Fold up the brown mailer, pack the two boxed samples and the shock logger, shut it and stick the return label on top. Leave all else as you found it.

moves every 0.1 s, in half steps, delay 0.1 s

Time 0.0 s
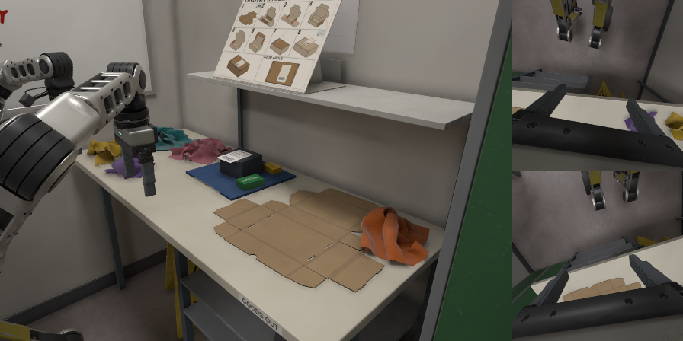C522 R441579425500600500442500581110e434537354 L377580485500600500442500581110e314541516

hold
R500496500 L500498500
R500490500e500490500 L500490500e500490500
R500480500e500478500 L500478500e500478500
R500468500e500466500 L500468500e500466500
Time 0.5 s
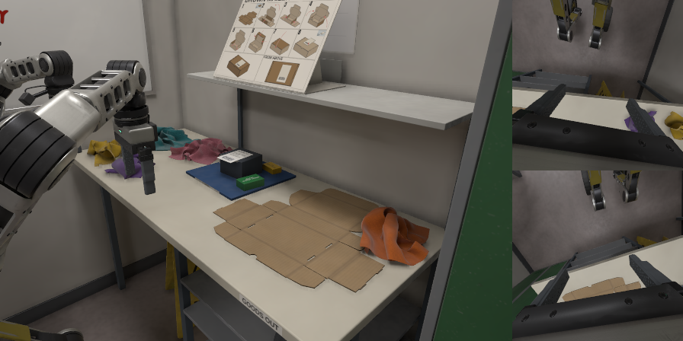C522 R441577425500600500442500581110e434535354 L377577485500600500442500581110e314539516

R500460500e500460500 L500460500e500460500
R500452500e498456501 L500452500e502456499
R500448500e498456501 L500448500e501456497
R500452500e500458500 L500454500e502458499
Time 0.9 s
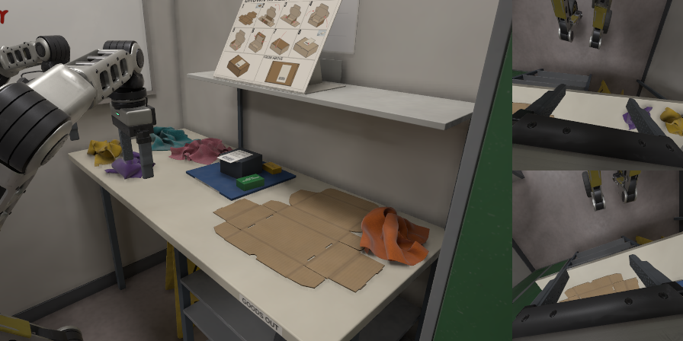C522 R441567425500600500442500581110e433525354 L377567485500600500442500581110e314529515

R500458500e500460500 L500458500e500458500
R500460500e500460500 L500460500e500460500
R500462500e500460500 L500462500e500460500
R500462500e500460500 L500460500e500460500
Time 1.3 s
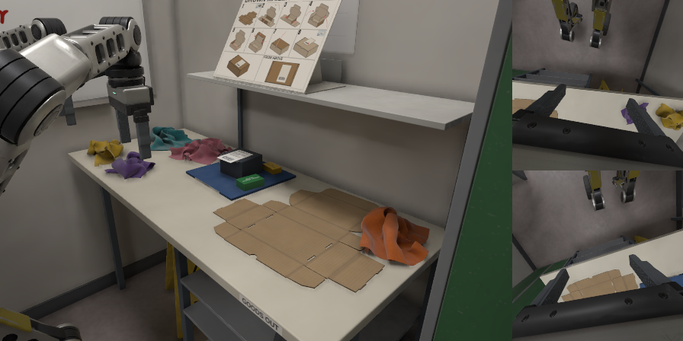C522 R441558425500600500442500581110e433516354 L377558485500600500442500581110e314521515

R500462500e500460500 L500462500e500460500
R500460500e500460500 L500460500e500460500
R500460500e500460500 L500462500e500460500
R500460500e500460500 L500460500e500460500
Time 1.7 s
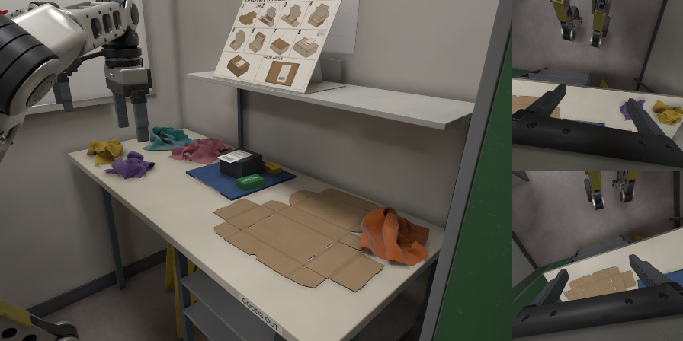C522 R441549425500600500442500581110e433508354 L377549485500600500442500581110e314512515

R500458500e500460500 L500458500e500460500
R500462500e500460500 L500460500e500460500
R500464500e502460499 L500462500e500460500
R500460500e500460500 L500460500e500460500
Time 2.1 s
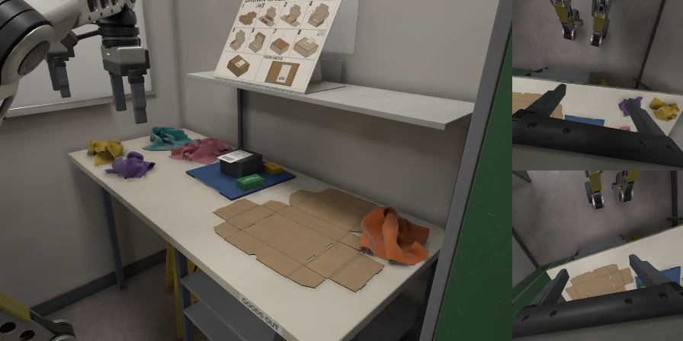C522 R441540425500600500442500581110e433499354 L377540485500600500442500581110e314503515

R500458500e500460500 L500458500e500460500
R500460500e500460500 L500460500e500460500
R500460500e500460500 L500460500e500460500
R500462500e500460500 L500464500e500460500
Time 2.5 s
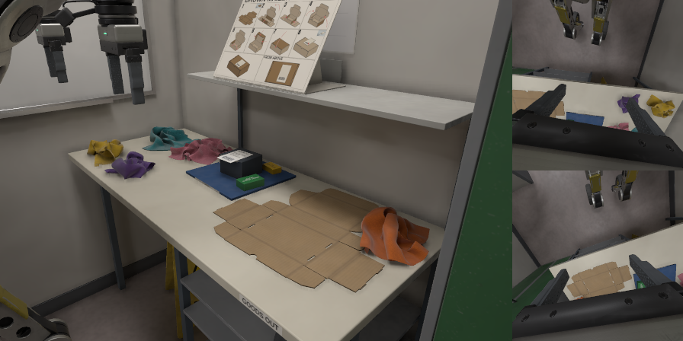C522 R441531425500600500442500581110e433490354 L377532485500600500442500581110e314494515

R500466500e502462499 L500466500e499462503
R500474500e503464498 L500474500e499464503
R500484500e502478499 L500484500e499478503
hold
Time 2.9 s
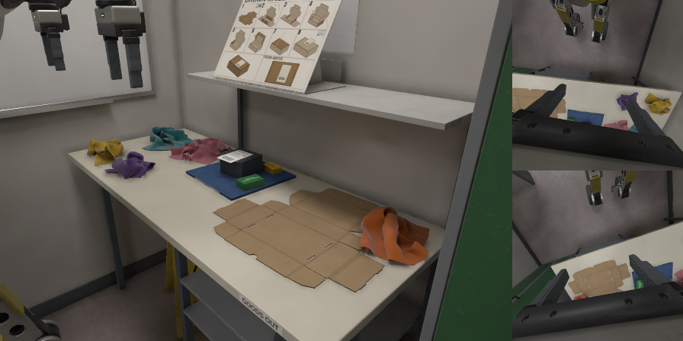C522 R441526425500600500442500581110e434483354 L377526485500600500442500581110e314487516

hold
hold
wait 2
R498500504501502502500
R494504509503506505500
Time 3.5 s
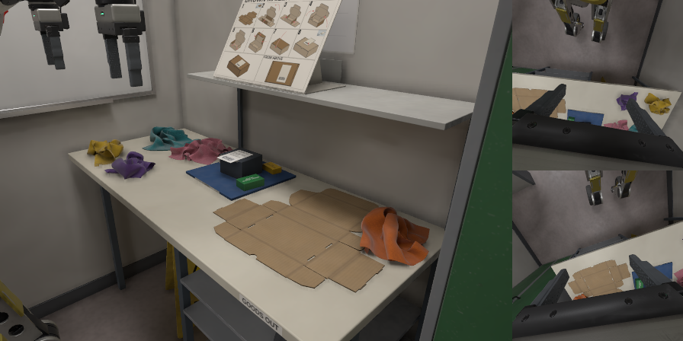C522 R441525425500600500442500581110e434483354 L377526485500600500442500581110e314487516

R489508517508510509500
R483512525512514514500
R476514532514518517500
R471512540515524523500
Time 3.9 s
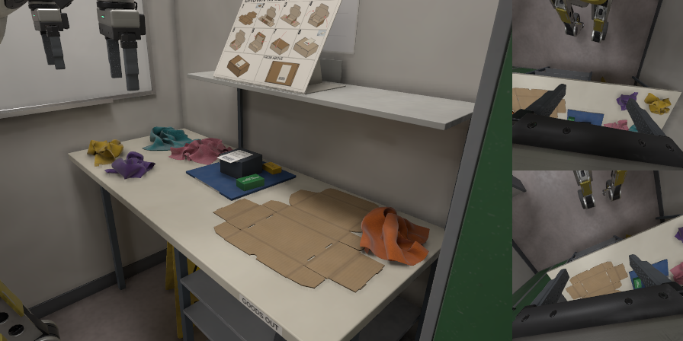C522 R438528429492599507450490586110e435485355 L377526485500600500442500581110e314487516

R466512546517532530500
R462510551518538536500
R459504558518542543500
R458498563516548550500
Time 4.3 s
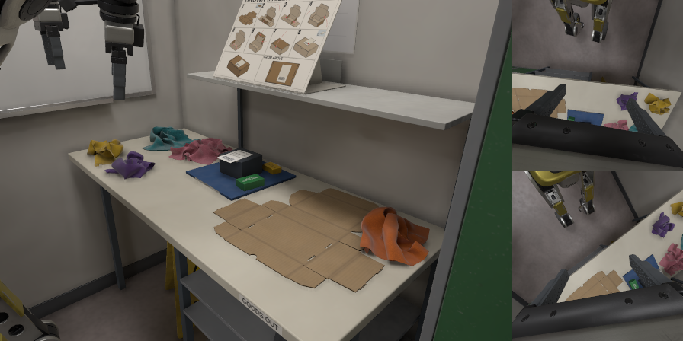C522 R430530440473593524477470593110e439488355 L377526485500600500442500581110e314487516

R457490566514554558500
R462482570511560564500
R469476570506564572500
R480468572501566583500
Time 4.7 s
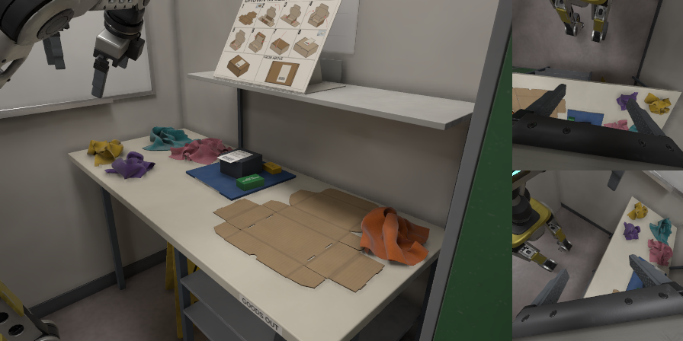C522 R421527454451573548532464588110e443493356 L377526485500600500442500581110e314487516

R496464572497568590500
R514464569491570596500e526540500
R533466565486572602500e525542498
R554472560483572609500
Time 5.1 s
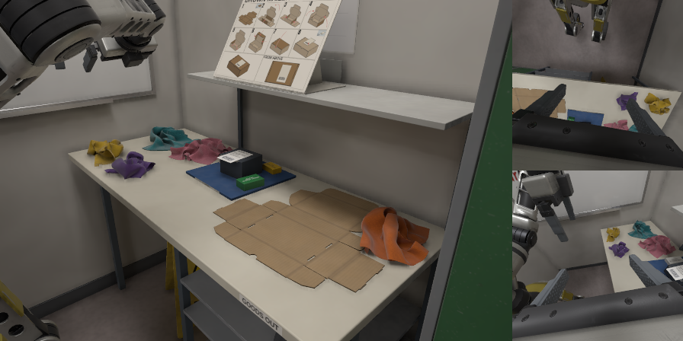C522 R422520470444538574582510557110e448501357 L377526485500600500442500581110e314487516

R571486554480570616500
R586504544479570621500
R600524533477570622500
R607548521476568625500
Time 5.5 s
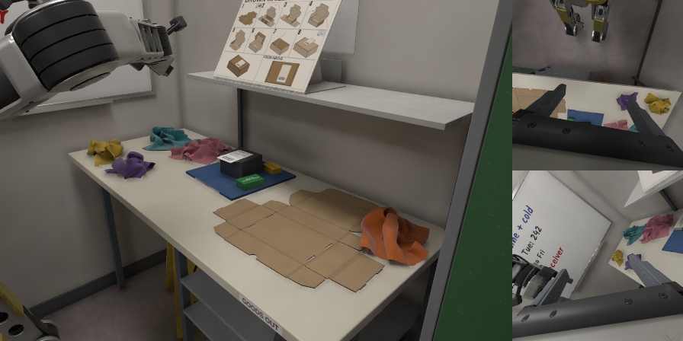C522 R438519481470512595556582508110e452508357 L377526485500600500442500581110e314487516

R608568508478568624500
R596584497480568616500e514544496
R581592488481566606500e511536502
R567600478481566599500
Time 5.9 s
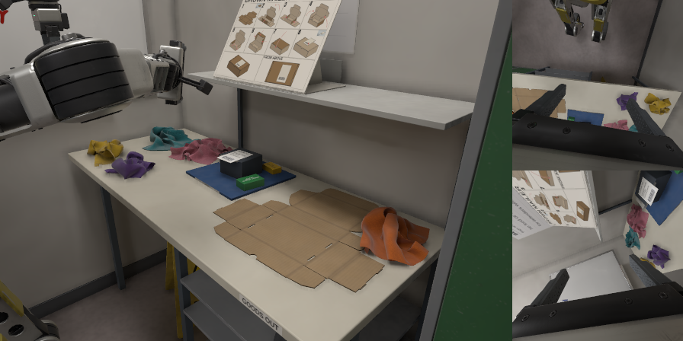C522 R458532482504516599477596486110e454515356 L377526485500600500442500581110e314487516

R551612464477566594500
R537618450476566587500
R526620438476566580500
R515616431474564574500
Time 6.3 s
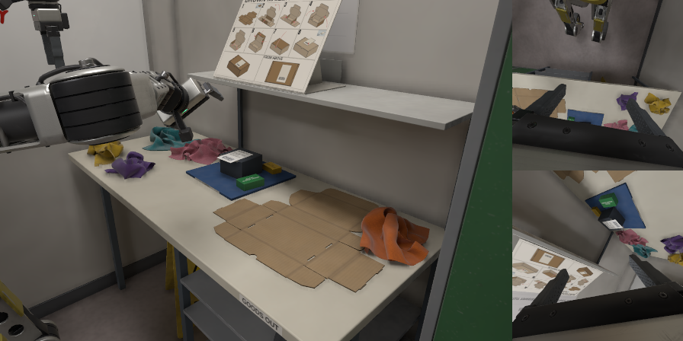C522 R470559473532548582412548506110e456524356 L377526485500600500442500581110e314487516

R501608425473562565500e503524498
R489598421473560558500e503528501
R480586422473556551500e502526496 L500500500
R475574425472550542500e502520503
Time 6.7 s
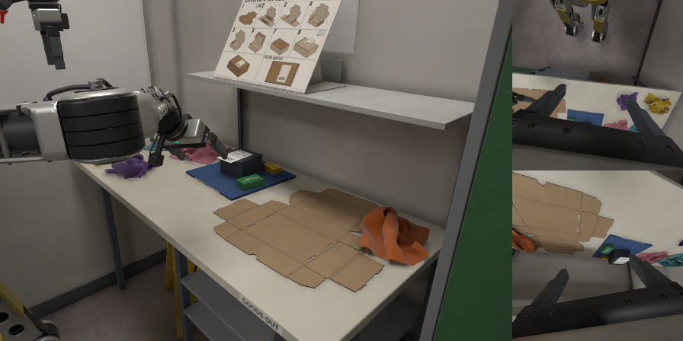C522 R470579458534575557409511539110e457528356 L377526485500600500442500581110e314487516

R471562430474546536500e502518499
R470550436475540531500e501514502
R472538442476534525500e501512502
R476528451480528520500e501512497
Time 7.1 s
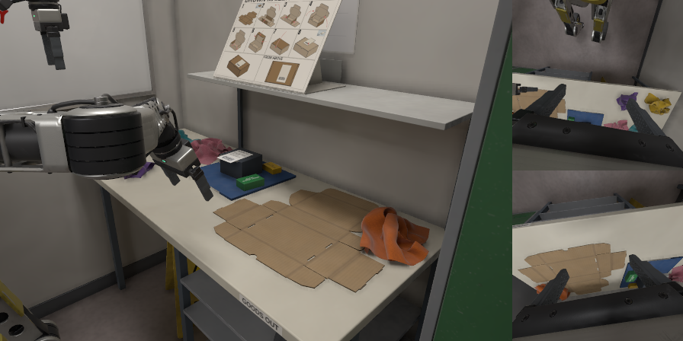C522 R463594441524593527429498571110e457533355 L377526485500600500442500581110e314487516

R478524459484522515500
R483516470488516510500
R488508482492510505500
R495504492
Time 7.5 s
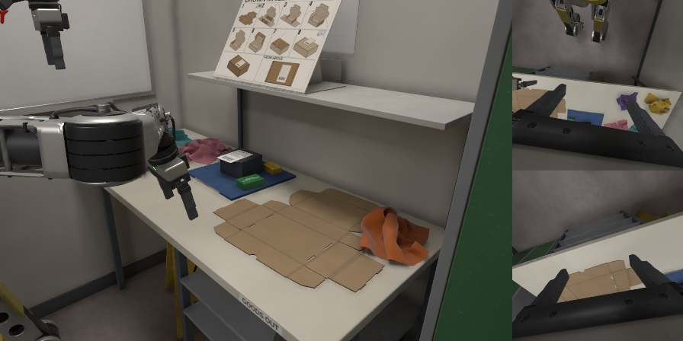C522 R459598433518598513441499581110e457534355 L377526485500600500442500581110e314487516

R498502497498500501500
hold
hold
L514540515502500496500
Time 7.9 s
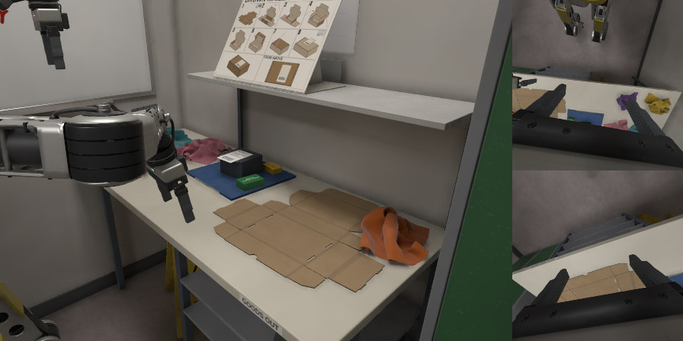C522 R458599433517598512442500581110e457535355 L377526485500600500442500581110e314487516

L530582528504500495500
L535598535504500495500e512526526
R501500502 L533596533506500494500e511524521
L532594531505500492500e516528521
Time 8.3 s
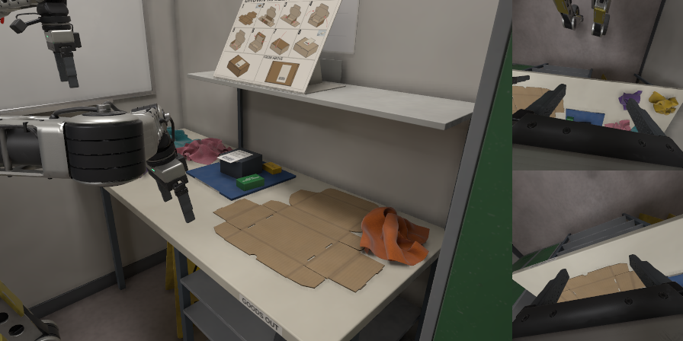C522 R458599433517598512442500581110e457534355 L383542491503600503442500581110e317493521

L535594532505500492500e519530521
L535594532505500492500e522530519
L532594531505500492500e525530517
L533594533506500494500e531530515
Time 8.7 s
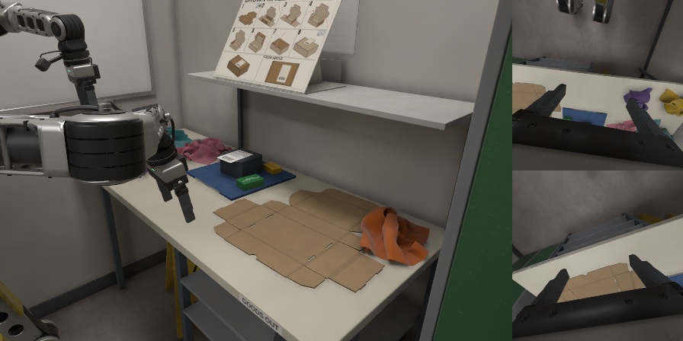C522 R458599433517598512442500581110e457534355 L390563498508599506442500581110e322500525

L533594533506500494500e533532514
L535594532505500492500e532546520
L533594533506500491500e530556521
L535594535506500491500e532566520
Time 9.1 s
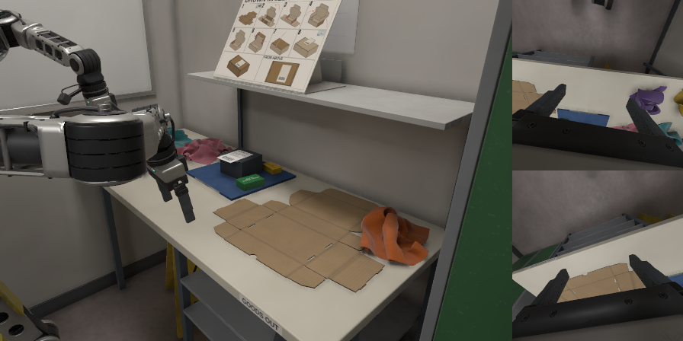C522 R458599433517598512442500581110e457534355 L398584505513599509442500581110e329509529

L532588531505500492500e527562516
L522554519e515536509
L507518507e508516502
hold
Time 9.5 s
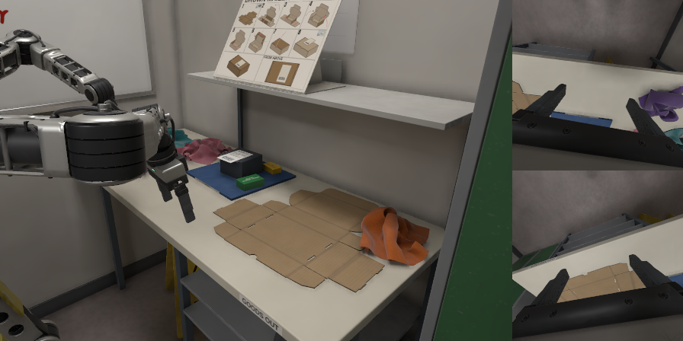C522 R458599433517598512442500581110e457534355 L403599510516598512442500581110e333518531

hold
hold
B501500495
B501500485
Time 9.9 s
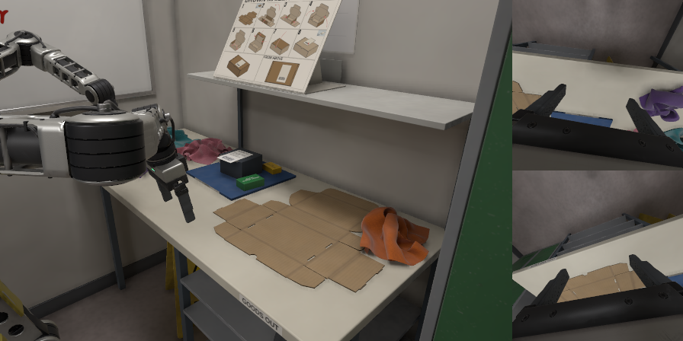C522 R459599432517598512442500582110e457534355 L403599510517598512442500582110e333518531

B502500474
R501500497 L502500499 B503500464
B505500455
L502500499 B506500447
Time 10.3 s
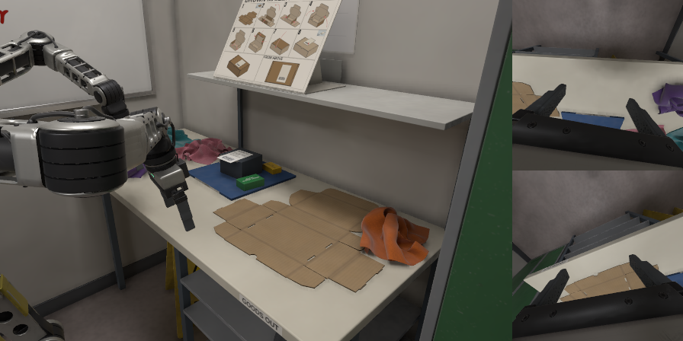C522 R461599423518598511449500586110e454534348 L413599505518598510449500586110e342518532

L502500499 B506500439
L502500499 B506499433
R501500497 B507499427
B507499424
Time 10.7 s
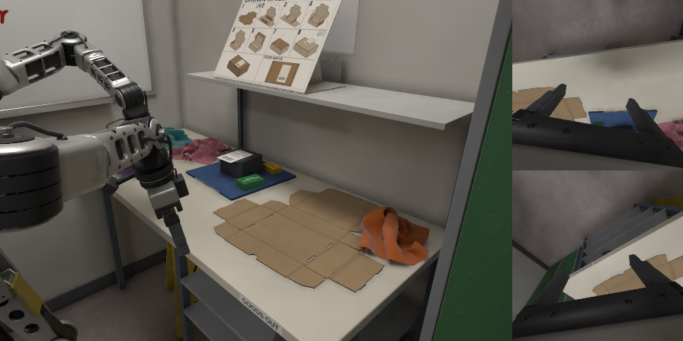C522 R464599398520598506469500595110e439534324 L435599488520598506469500595110e375518530

B507500422
B507500421
B508500421
B508499423
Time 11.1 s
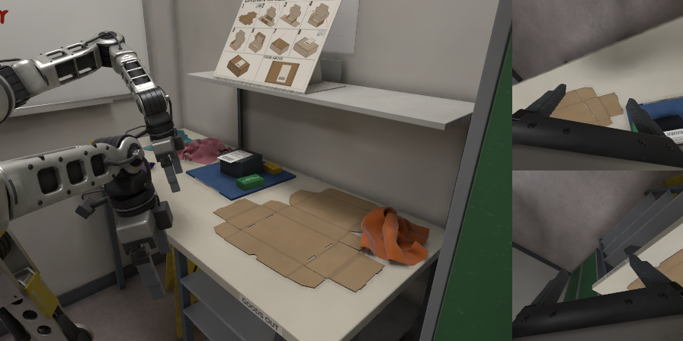C522 R461599370521598502493500600110e419534305 L455599465520598501493500600110e406518520

B507499427
B506499432
B506500438
B505500445
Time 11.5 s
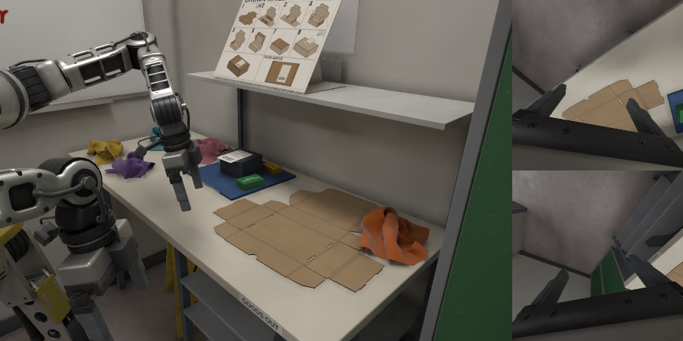C522 R453599347521598497514500599110e399534292 L467599442520598497514500599110e430518505

R501500502 B504500453
B504500462
B503500472
R501500502 L501500502 B502500483
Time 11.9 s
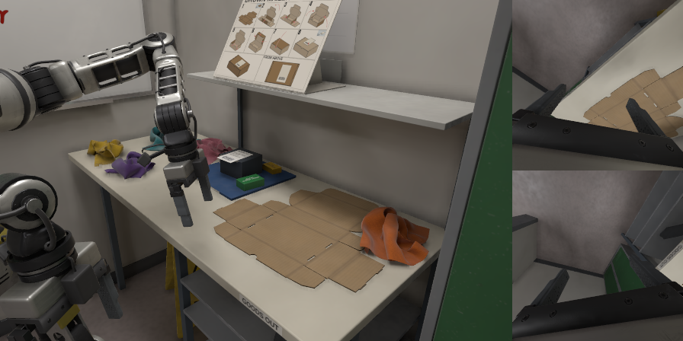C522 R447599335520598495525500597110e386534287 L471599427520598495525500597110e443518495

R501500502 L499500503
B508500499
R501500502 B521500500
B536500500
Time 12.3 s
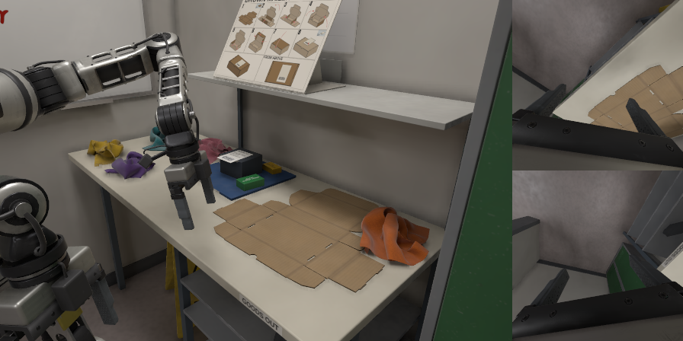C522 R449598334520598494527500596110e389534286 L475598425520598494527500596110e447518493

B547500500
B555500500
B559500500
B558500501
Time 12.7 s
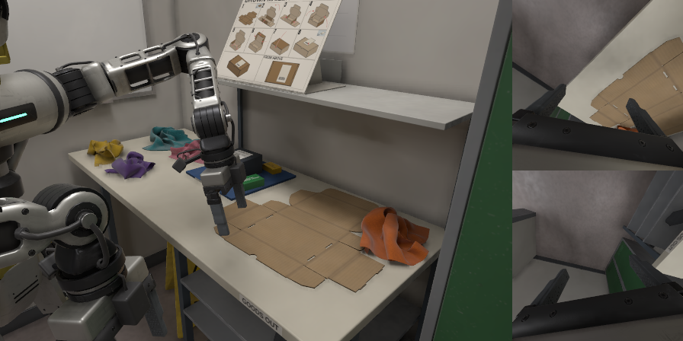C522 R472599327520598494527500596110e411534280 L497599419520598494527500596110e469518487

B553500500
B543500500
B531500500
B516500500
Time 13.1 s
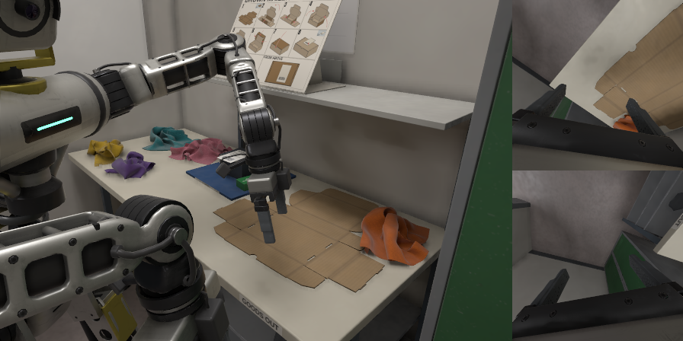C522 R490599323520598495526500596110e427534275 L515599414520598495526500596110e485518483

B505500502
B501500509
B502500519
B505500528
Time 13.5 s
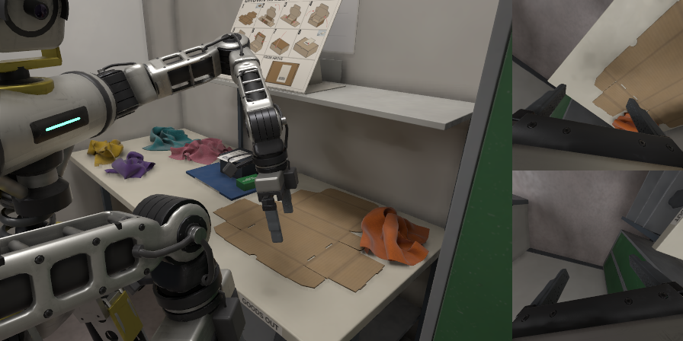C522 R494599324520598495524500597110e435534275 L517599417520598495524500597110e488518484

L501502502 B508500537
R501500502 L499500503 B510500546
B511501554
B512501561
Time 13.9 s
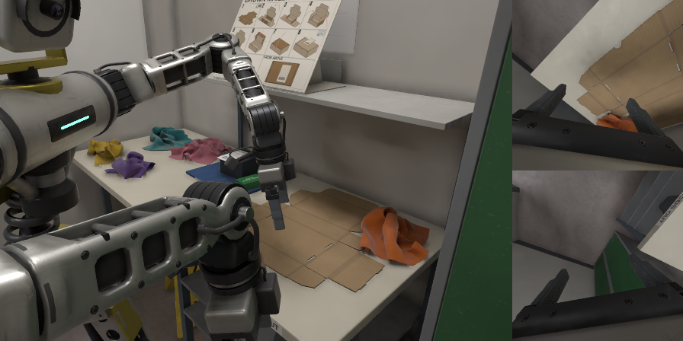C522 R507599337521598498511500599110e455534280 L517599432521598498511500599110e479518494

R499500503 B513501567
B514501572
B514501576
L499500503 B515501579
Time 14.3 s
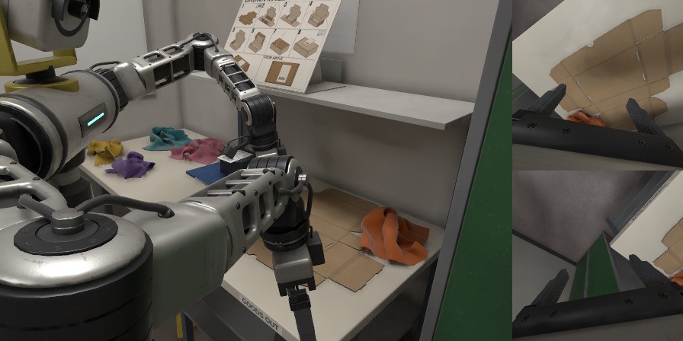C522 R523599361521598502489500599110e485534294 L513599456521598502489500599110e462518508

B515501580
B515501580
B515501579
B515501577
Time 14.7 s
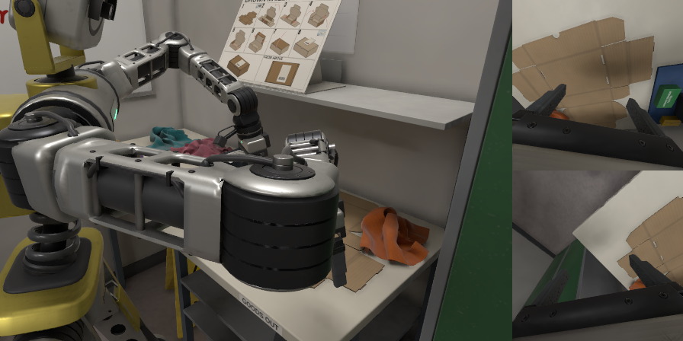C522 R534599388520598507468500595110e507534311 L503599478520598506468500595110e445518517

B514501574
B513501570
B512501564
B511500557
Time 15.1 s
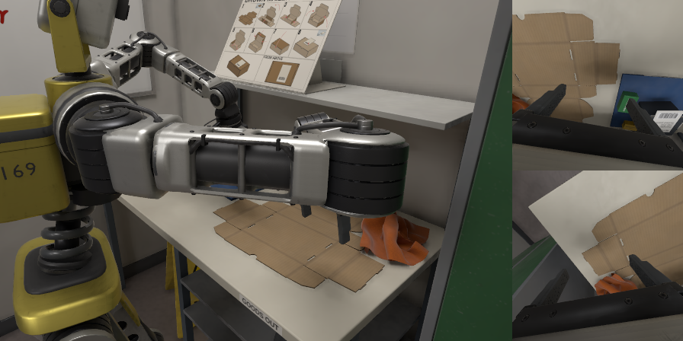C522 R539599420517598511446500584110e534534343 L487599500518598511446500584110e418518524

L502500499 B510500550
B508500542
R502500499 B506500533
B504500524
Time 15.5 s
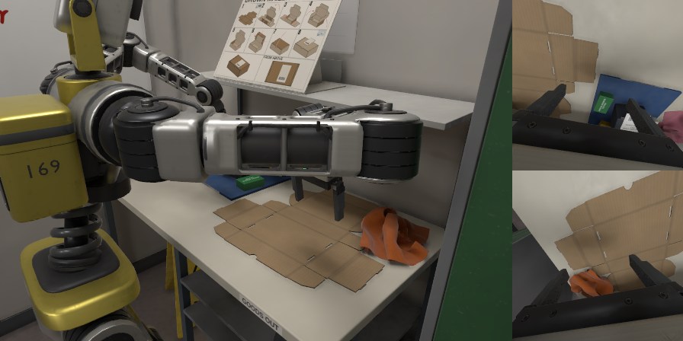C522 R538599437516598513435500576110e543534360 L477599510516598513436500576110e405518525

R501500497 L501500497 B503500514
R501500497
L502500499
hold
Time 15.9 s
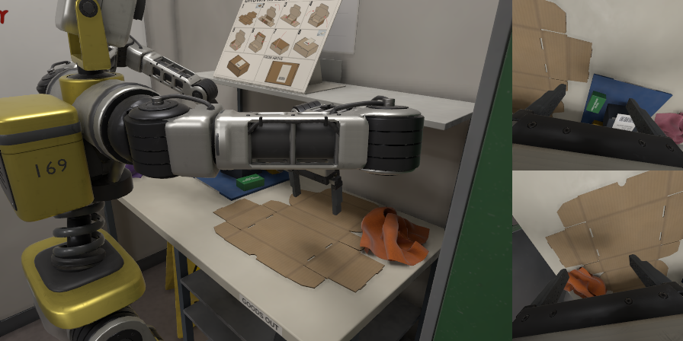C522 R538599440516598514434500575110e545534363 L475599511515598514434500575110e403518525

hold
hold
R538516507507498493460 L541516493504504495460
R575532513515498486460 L579532486508510490460
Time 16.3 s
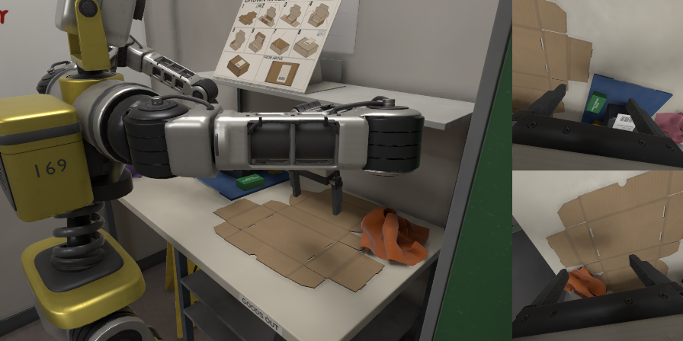C522 R541600441518597516433500574098e545535362 L478600511517597514435500576089e406519525

R594540515515498483460 L597540484508512487461
R594538515517496482480 L597538484508510487500
R591536515517496482500 L594538484508510487500e585526476
R591536515517496482500 L596538483510512486500e580526472
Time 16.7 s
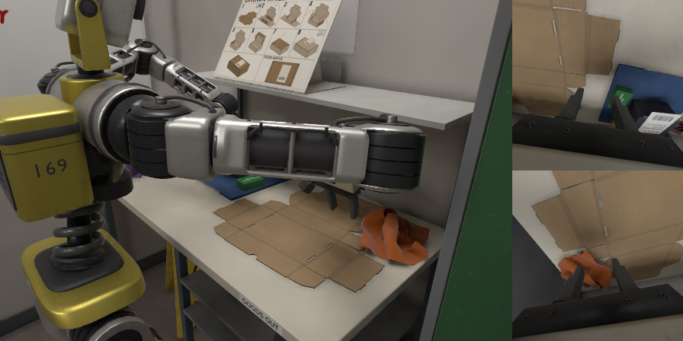C522 R561608444529592528431500573050e544540359 L499609507526595519441501581050e424524521

R590536518519496481500 L597538484510512486500e571532470
R588534521517498482500 L596538485507510486500e571542466
R583532532510498489500 L596538485507510486500e566542462
R579530544 L595538488508512487500
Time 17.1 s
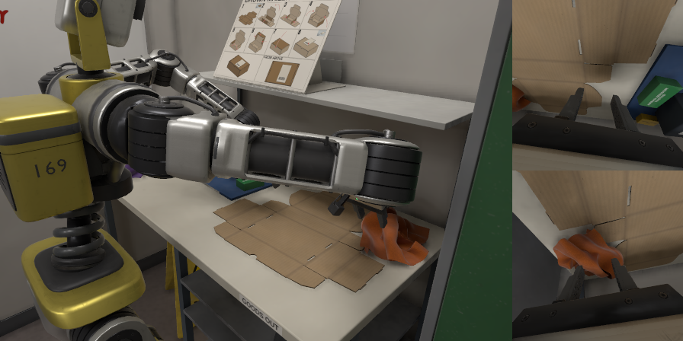C522 R580616449538585537430500571050e544545362 L519617504537590522448501585050e440532514

R573534553498500501500e500516581 L594542491506512491500
R564538554498500504500 L592542495504512495500
R546542542 L585540499502512499500
R526552526 L579538501500510500500
